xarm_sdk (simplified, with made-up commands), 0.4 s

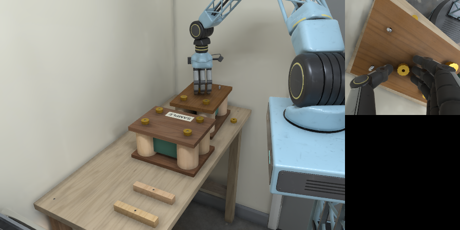R 455 -587 175, -2 3 -100, -26 97 3, 49, tips 0 -37 176, 30 34 178, 0 35 178, -30 34 178. Base. Camera 245 782 754, 23 -86 -47, -97 -24 -3
arm.set_servo_cartesian([455.0, -587.1, 175.2, 178.2, -0.6, -165.2])
arm.set_gripper_position(271)
arm.move_thumb(0.0, -37.0, 175.9)
arm.move_index(30.3, 34.3, 178.2)
arm.move_middle(0.0, 35.0, 178.0)
arm.move_ring(-30.3, 34.3, 178.2)
base.move(0.0, 0.0, 0.0)

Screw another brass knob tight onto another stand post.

arm.set_servo_cartesian([455.3, -587.7, 171.2, 178.4, -0.2, -165.2])
arm.set_gripper_position(273)
arm.move_thumb(0.0, -37.1, 175.8)
arm.move_index(30.3, 34.1, 178.3)
arm.move_middle(0.0, 35.1, 177.9)
arm.move_ring(-30.3, 34.2, 178.5)
